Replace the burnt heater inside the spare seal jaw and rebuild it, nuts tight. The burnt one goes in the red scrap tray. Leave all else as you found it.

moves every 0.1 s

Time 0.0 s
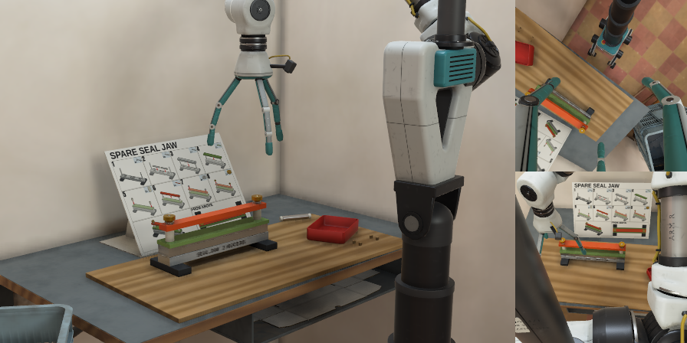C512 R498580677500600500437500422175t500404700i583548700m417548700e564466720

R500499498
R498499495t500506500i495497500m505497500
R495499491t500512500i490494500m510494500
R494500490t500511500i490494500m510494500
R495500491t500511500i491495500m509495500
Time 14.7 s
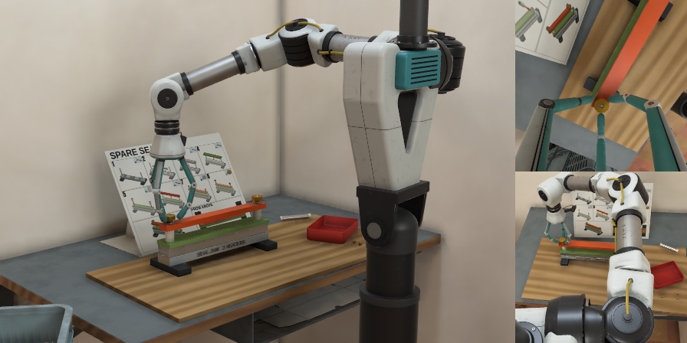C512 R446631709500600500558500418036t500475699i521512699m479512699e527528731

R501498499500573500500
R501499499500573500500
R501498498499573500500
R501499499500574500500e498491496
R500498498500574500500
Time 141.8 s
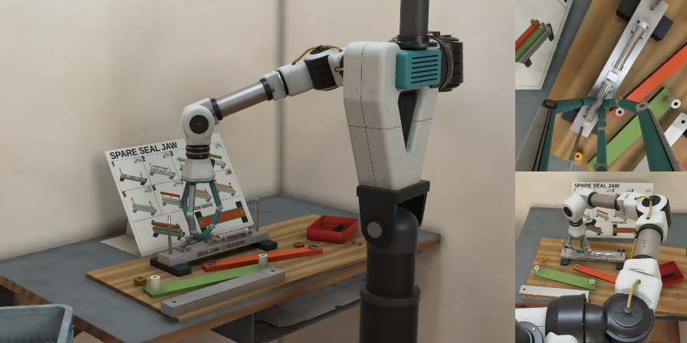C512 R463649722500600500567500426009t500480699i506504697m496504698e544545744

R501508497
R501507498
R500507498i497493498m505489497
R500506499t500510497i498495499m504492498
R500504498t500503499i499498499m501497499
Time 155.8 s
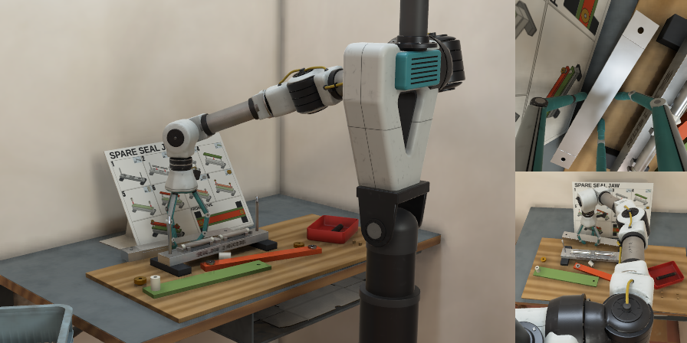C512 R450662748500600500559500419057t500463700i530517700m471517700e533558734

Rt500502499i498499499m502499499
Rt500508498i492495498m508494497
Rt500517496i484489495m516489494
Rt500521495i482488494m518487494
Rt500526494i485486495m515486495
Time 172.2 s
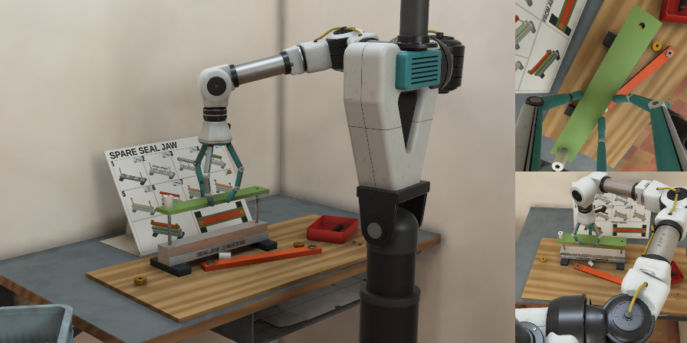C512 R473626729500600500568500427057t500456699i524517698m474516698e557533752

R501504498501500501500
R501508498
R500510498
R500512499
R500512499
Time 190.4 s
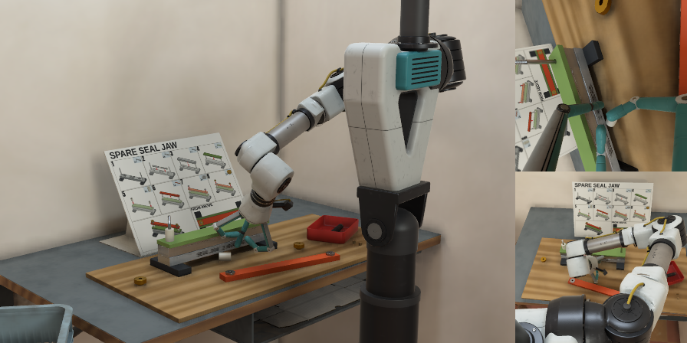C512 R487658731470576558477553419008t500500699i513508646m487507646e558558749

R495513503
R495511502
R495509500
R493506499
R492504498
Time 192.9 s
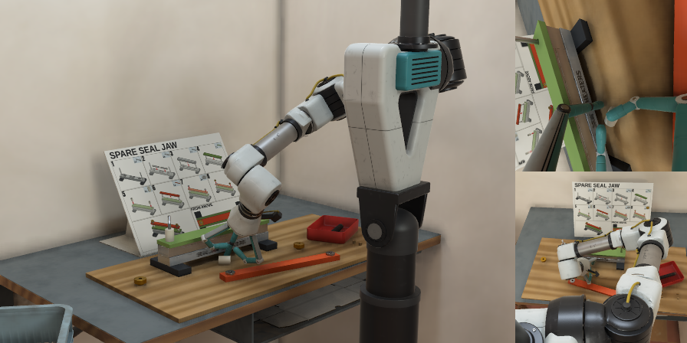C512 R480663725470575559477554419008t500500700i513508646m487507646e550563744

hold
hold
hold
R499499495500498498500
R498499492499497497500
R498499489498495495500
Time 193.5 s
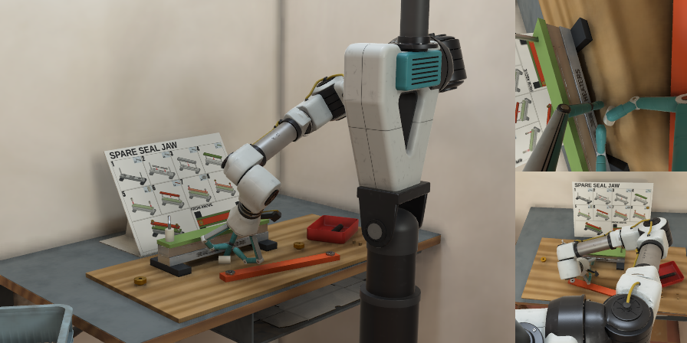C512 R480663724471576558480554418008t500500700i513508646m487507646e549563744

R498499488498495495500
R499499489497494494500
R499499490498494494500
R499498491497494493500
R500498491498494493500
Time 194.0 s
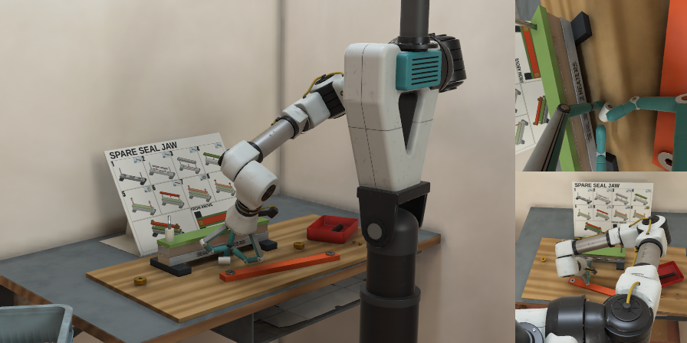C512 R480663720473581553491552415008t500500700i513508646m487507646e548562743

R500498491497494494500
R500498491498494494500
R500498492498494494500
R499498492498495495500
R499498494498496496500
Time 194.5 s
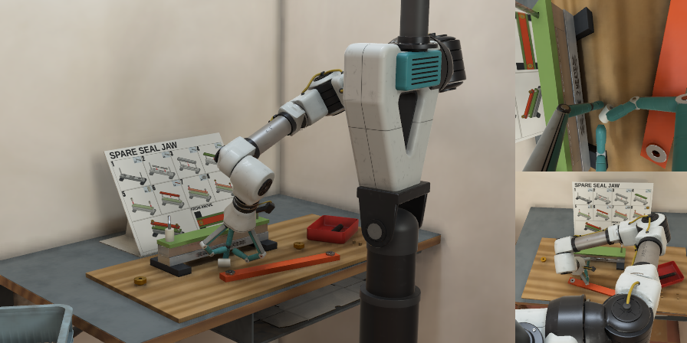C512 R480663717475584548502550413008t500500700i513508646m487507646e547560743

hold
hold
hold
hold
R501499497
R501499496
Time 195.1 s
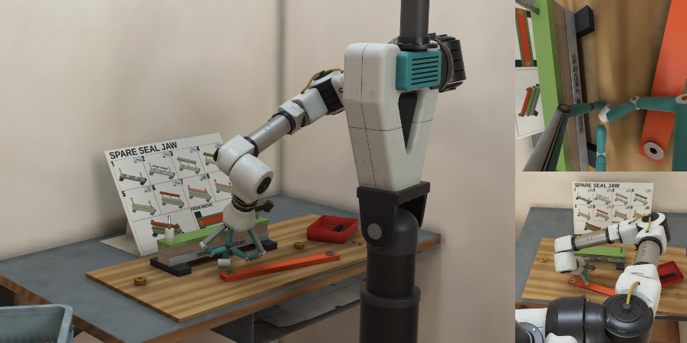C512 R480663716476585547504549413008t500500700i513508646m487507646e547560743

R500499494
R500499493
R500499492
R500499493
R500496495e497496499
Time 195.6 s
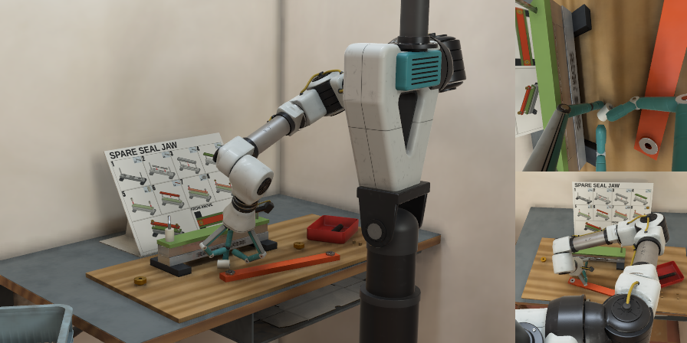C512 R480663714476585547504549413008t500500700i513508646m487507646e546560743

R500491497
R500485499
R500480500
R501477500497496497500
R501476500494492494500
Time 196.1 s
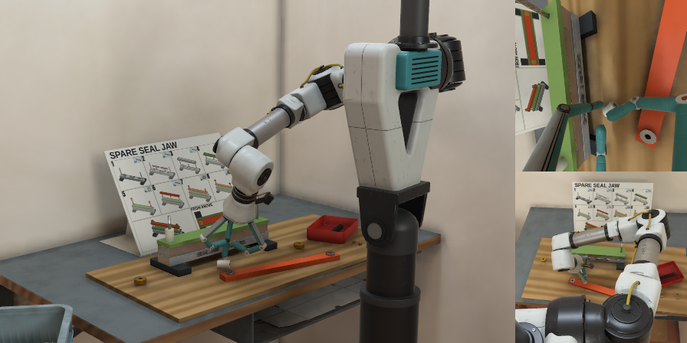C512 R480657714476586545506548412008t500500700i513508646m487507646e546557744

R501475499491488491500
R501476498488486490500
R501475497487485489500
R500476497486484488500
R500476497486483487500
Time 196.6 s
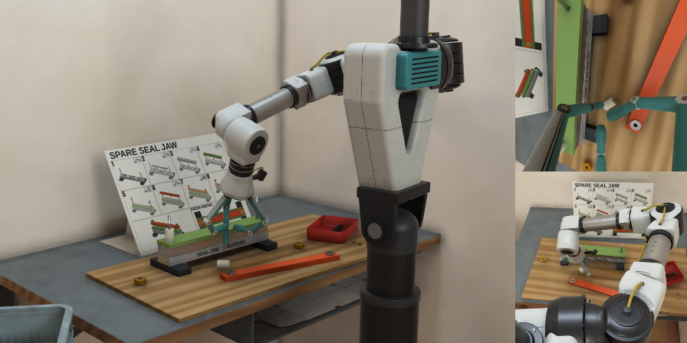C512 R481648712482595527530531410008t500500700i513508646m487507646e553548749

R500476497486483487500
R499476497486483487500
R500477497486484488500e507489504
R499480497487484489500e505492503
R499484497488486490500
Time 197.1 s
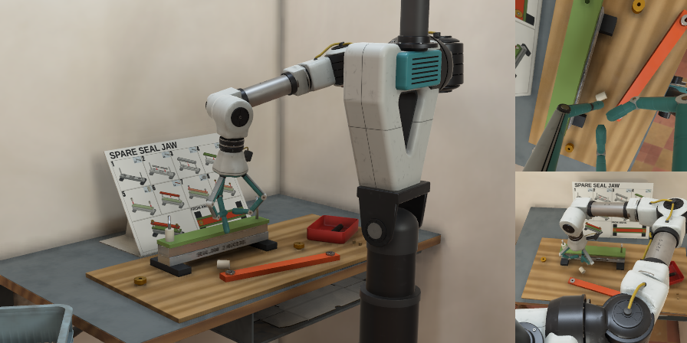C512 R481640710495600506553507416008t500500700i513508646m487507646e557543751

R499489498492490493500
R500494498
hold
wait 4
Rt500499500i500500501m499501500
Rt500486504i506503515m494503515
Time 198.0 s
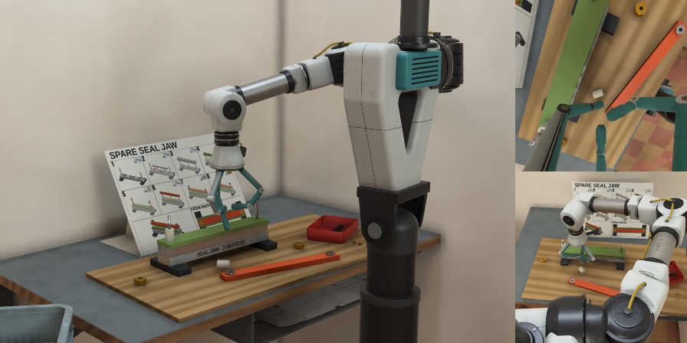C512 R481638710500600500559500419008t500500700i513508646m487508646e556543751

Rt500455508i525514541m475514540
Rt500427503i551529548m449530548
Rt500427494i558533531m442534531
Rt500455492
Rt500482495i516509500m485509500
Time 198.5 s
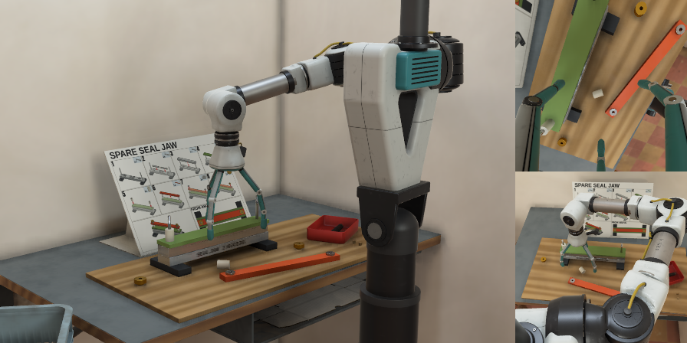C512 R481638710500600500559500419172t500408701i580546700m420546700e556543751

hold
Ri501501500
R500499498500499500500t500503500i497498500m502498500
R499500499500494500500t500508500i492495500m507495500
R499501499500489500500t500512500i490494500m510494500
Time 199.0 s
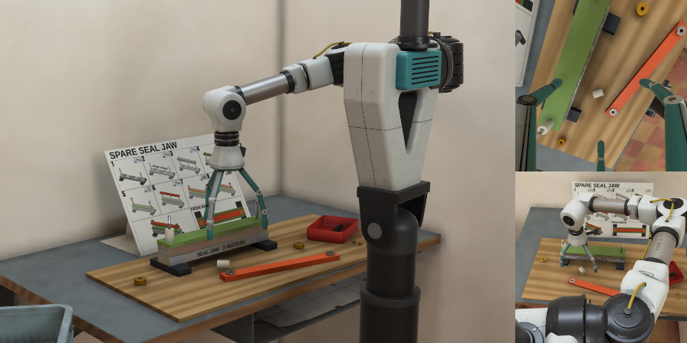C512 R481638710500600500560500420170t500408700i579545700m421545700e556543751

R498501499500483500500t500511500i490494500m510494500
R498501498500480500500t500511500i490494500m510494500
R498501498500478500500t500511500i490494500m510495500
R498501498500477500500t500511500i490494500m510495500
R498501499500476500500t500511500i490494500m510494500
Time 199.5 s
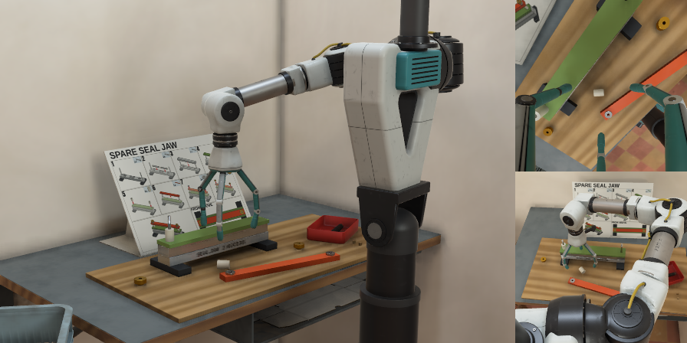C512 R480639710500600500581500441126t500430700i560534700m440535700e556543751

R498501499500476500500t500511500i490494500m510494500
R498501499500476500500t500511500i489494500m510494500
R498501498500476500500t500511500i489494500m510494500
R498501498500477500500t500511500i489494500m510494500
R498501498500477500500t500511500i489494500m510494500
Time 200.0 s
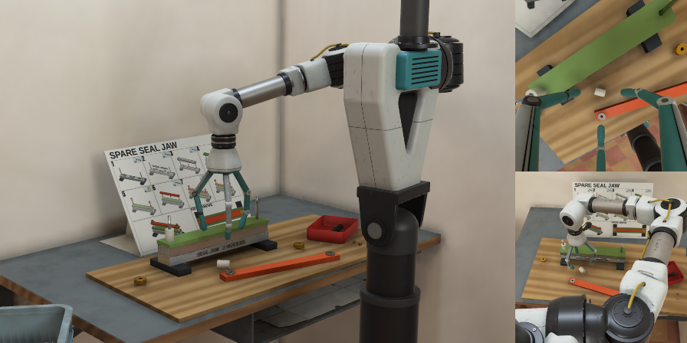C512 R480640710500600500595500470087t500449700i542524700m457525700e555544750

R498501499500479500500t500512500i489494500m510494500
R498501499500481500500t500512500i490494500m510494500
R499500499501487500500t500512500i490494500m511494500
Rt500513500i489494500m511494500
Rt500503499i497499499m503499499
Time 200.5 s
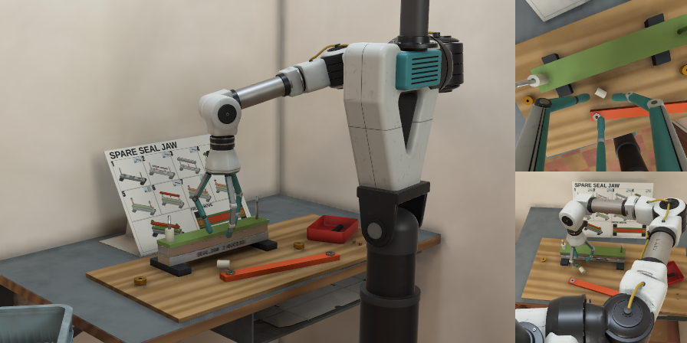C512 R479641710500600500600500490047t500470700i525514700m473515700e554544750

R500499498500499501500t500509498i489494498m511494498
Rt500504500i498499500m503498500
Rt500506499i493496499m507496499
R500499498500500500500t500499501i503501501m498501501
R500502498
R500507498
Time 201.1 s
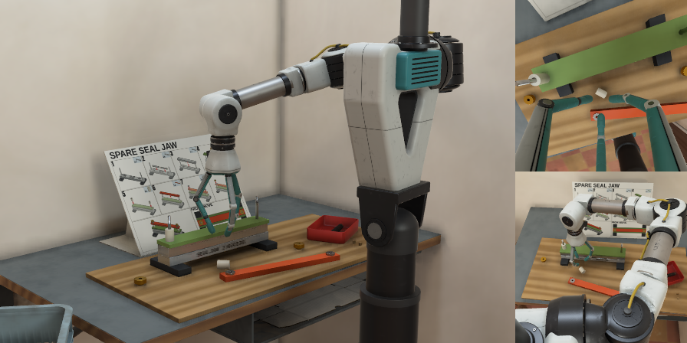C512 R479641710500600500600500491037t500475699i521512699m479512699e554544750

R501516499
R501526499
R501531499e498515497
R500529499e498514497
R500520499e498508498
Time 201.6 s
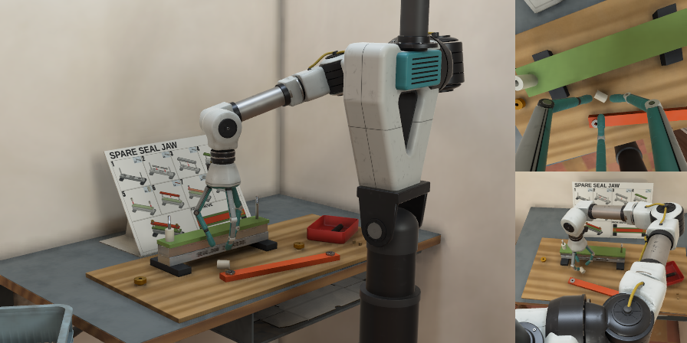C512 R479650710500600500600500491040t500474700i523513699m477513699e553549749

hold
hold
hold
hold
R499503498
R499508499
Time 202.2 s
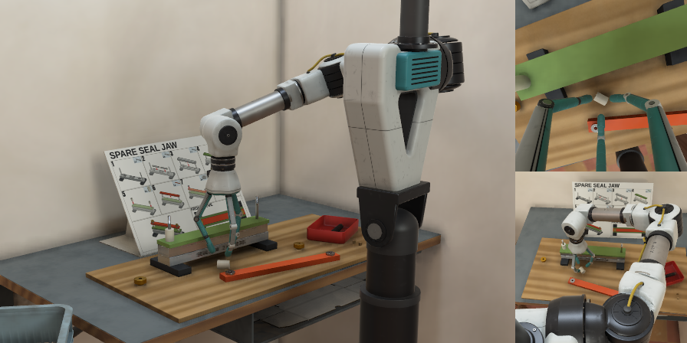C512 R479654710500600500600500491040t500474700i523513699m477513699e553550749

R499513499
R499515499
R499516498
R500515498
R500514499
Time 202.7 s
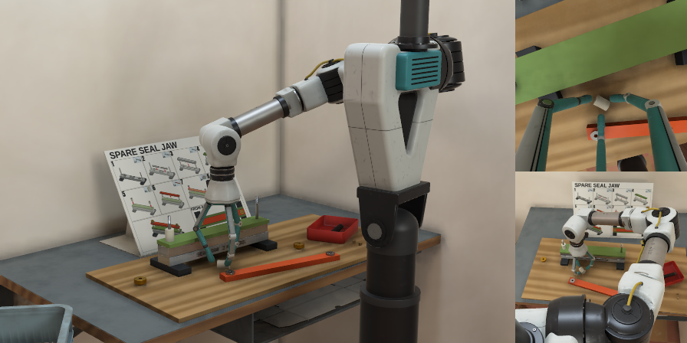C512 R479659710500600500600500491040t500474700i523513699m477513699e552553748

R500511499
R500508499
hold
hold
Rt500503500i498499500m502499500
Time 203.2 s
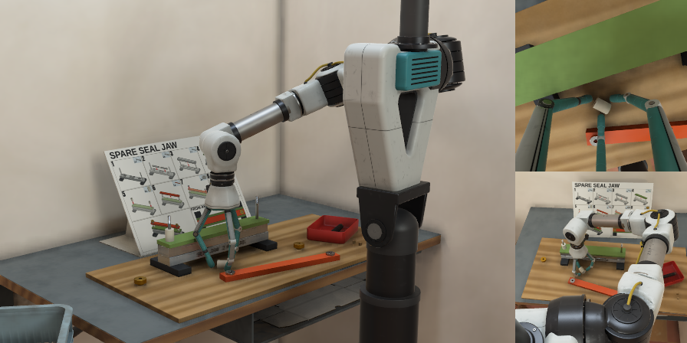C512 R478663710500600500600500491040t500474700i523513699m477513699e551555747

Rt500509500i493496500m507496500
Rt500512500i490494500m510494500
Rt500504499i495498499m504497499
Rt500506498i491495497m509495497
Rt500510496i487493495m514493495
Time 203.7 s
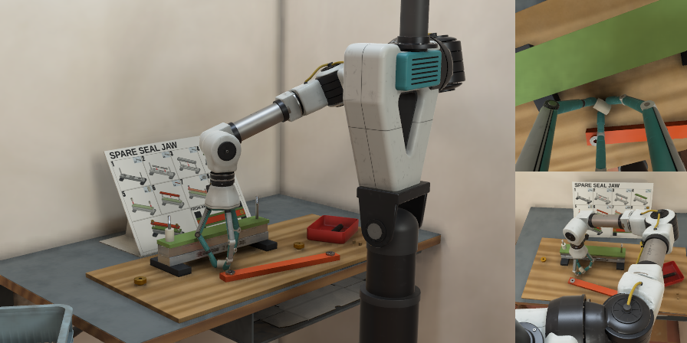C512 R478663710500600500600500491021t500484699i515508699m485508699e551555747

Rt500509497
Rm512494496
hold
Ri487494496
Rt500506498
hold
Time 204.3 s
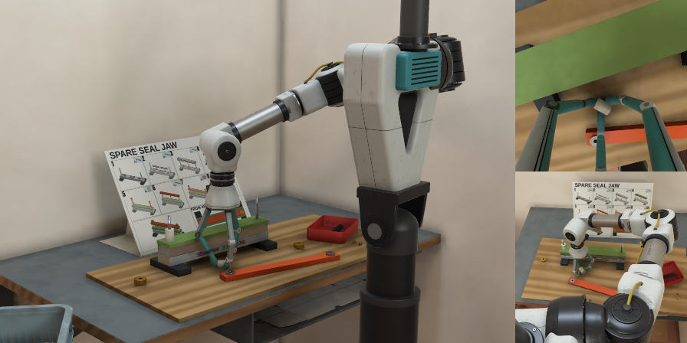C512 R478663710500600500600500491019t500485698i515508699m485508699e551555747

hold
R501494499
R501490499
R500484499
R500482498m513495495
R500482498
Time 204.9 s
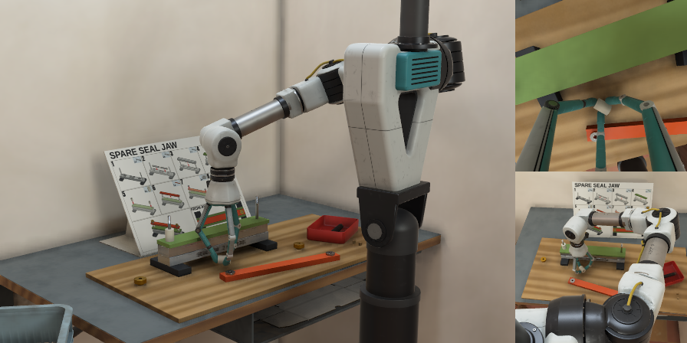C512 R479660710500600500600500491019t500485698i514508699m485508699e552553748

R500484498
R500488499
hold
hold
hold
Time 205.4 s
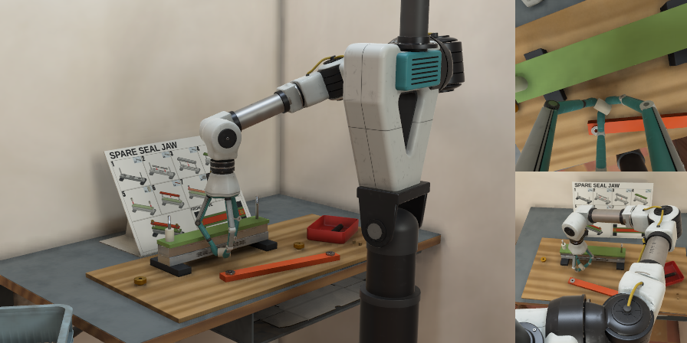C512 R478655710500600500600500491019t500485698i515508699m486508698e552551748

R500499498
hold
R500497498
R500494498
R500488499i486495495m512495496
R500482499
R500476499500500501500
R501471499499499502500
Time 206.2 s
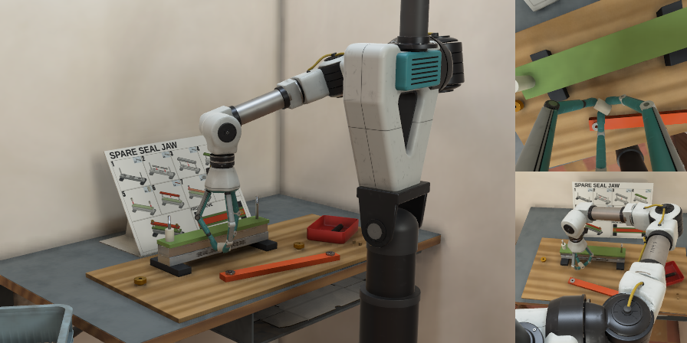C512 R478652710500600500600500491019t500486698i515508699m486508698e553549749

R502468500498498506500
R503467502497496510500
R503467505496495515500
R504469508495494518500
R504470511494493519500
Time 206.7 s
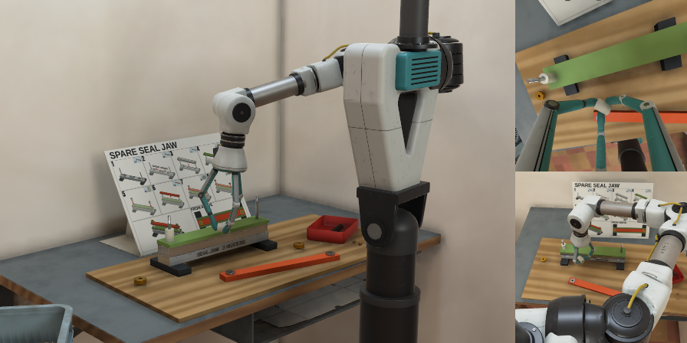C512 R478638711485599496599514495019t500486698i514508699m486508698e565544754

R504472514493492520500t500505499m513496496
R503473517493492521500e563502511
R503475519493492522500e564502508
R504476520493492523500e565507504
R505478522493492523500e567510501
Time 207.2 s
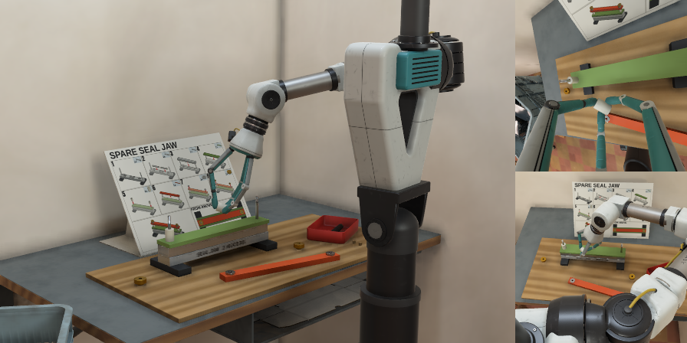C512 R478627717459590484591542503019t500485698i515508699m486508698e589544759

R507481524493492524500
R509483526493492524500
R512487527493492525500
R514491529493492525500
R516495530493492525500
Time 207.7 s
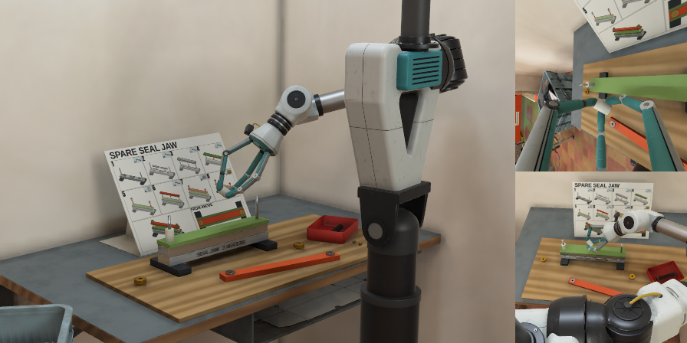C512 R480620726436570469572569507019t500485698i515508699m486508699e613551756

R518498530493492525500
R519501530493493525500
R519502529493493525500
R519503528493493525500
R518502527493492525500
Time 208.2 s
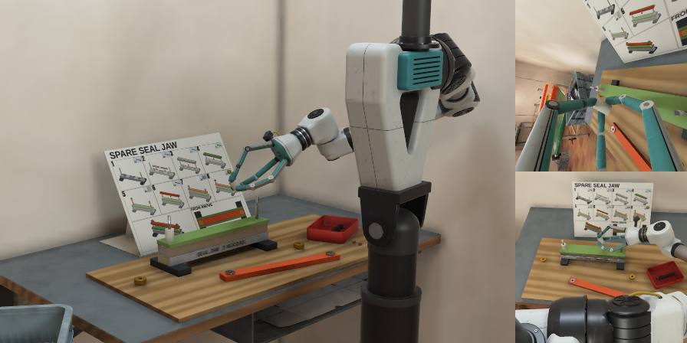C512 R486619738422543455546589506019t500485698i515508699m486508698e627563749

R518502527494493524500
R517501527494493524500
R518501527494493523500
R517501526494493522500
R517501526494493520500
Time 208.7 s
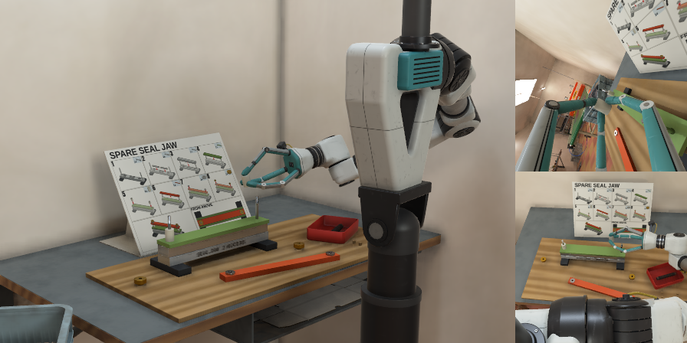C512 R493618748418513444515599501019t500485698i515508699m486508698e626576745

R517501525494494519500
R515502523495495516500
R513505518497497511500e473517498
R509508512e479511499
R506511505500499502500i485495495
